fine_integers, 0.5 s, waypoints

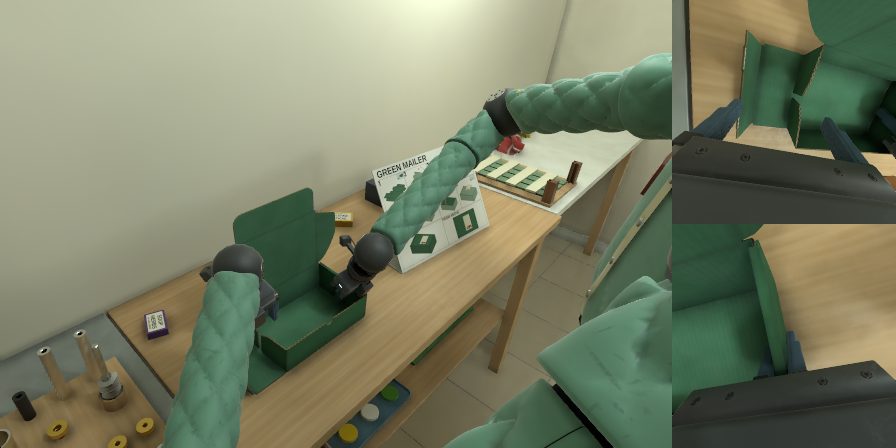R 670 -175 23, 45 -9 -89, -20 -98 0, 9. L 708 111 110, 18 -20 -96, -21 -96 16, 110. Base. Camera 211 551 770, 47 -71 -53, -83 -56 2
66995,-17509,2306,29900,-3061,7244,925,70775,11148,11047,29318,-2970,2961,10998,0,0,0

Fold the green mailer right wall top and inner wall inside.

67081,-17496,2159,29840,-3012,7404,833,72227,11722,5128,28675,-2950,-416,10998,-3,19,12
